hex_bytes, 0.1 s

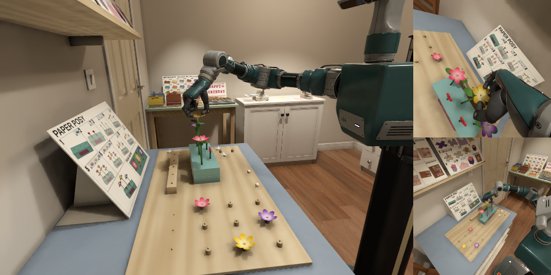R -41 193 798, 1 100 -2, -81 0 -58, 19, tips 16 22 107, 17 70 108, 7 43 71, -10 41 62, -21 40 56. Base. Camera 404, -1 32 95, 100 3 0

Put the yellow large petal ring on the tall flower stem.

8007FB81C800800800D0F800800800800800800800800800800800800800800800800800800
